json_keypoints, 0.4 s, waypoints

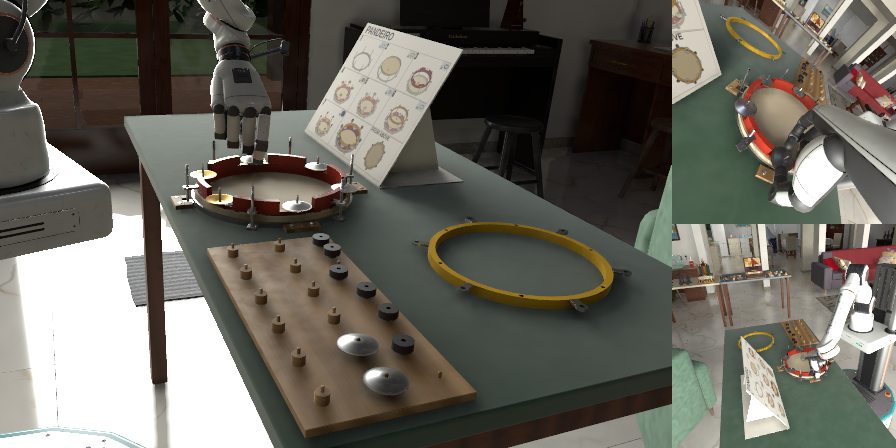R 560 124 28, 0 0 -100, -38 -93 0, 20, tips 24 38 154, 24 96 156, 9 63 94, -14 60 84, -31 58 76. Base. Camera -146 -936 426, 61 69 -38, 76 -64 6
{"arm": {"points": [560.5, 124.8, 147.7, 567.8, 142.8, 27.6, 552.8, 105.7, 27.8], "thumb": [24.3, 38.1, 154.1], "index": [23.9, 95.8, 156.4], "middle": [8.9, 62.9, 94.1], "ring": [-13.9, 59.7, 83.9], "little": [-30.7, 57.7, 76.2]}, "base": [0.0, 0.0, 0.000]}

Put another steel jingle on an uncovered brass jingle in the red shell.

{"arm": {"points": [560.5, 124.8, 148.0, 567.9, 143.1, 27.9, 552.7, 105.5, 28.0], "thumb": [24.3, 37.1, 154.1], "index": [23.9, 96.8, 156.5], "middle": [8.9, 62.2, 94.5], "ring": [-14.0, 59.9, 83.5], "little": [-29.8, 57.0, 76.8]}, "base": [0.1, -0.1, 0.000]}
